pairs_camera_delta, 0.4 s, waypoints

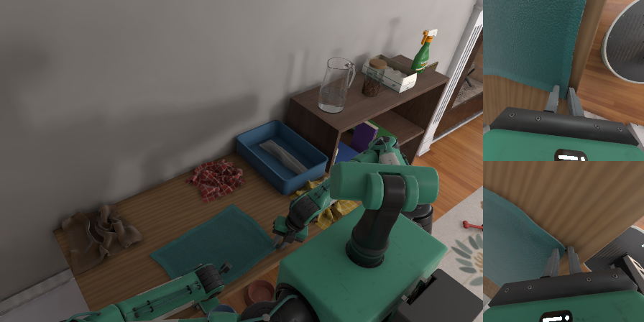R 131 294 1395, -35 66 66, 93 35 14, 18. L -136 434 1218, -22 55 81, 58 74 -34, 18. Base. Camera 1158, 4 -75 -66

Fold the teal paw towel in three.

R: position x=+10 y=-16 z=-14 rotation rx=-0.6 ry=+3.3 rz=-1.5 | L: position x=+7 y=-14 z=-16 rotation rx=-2.9 ry=+2.2 rz=-0.1 | base forward=+0 left=+0 turn_left=+0.0
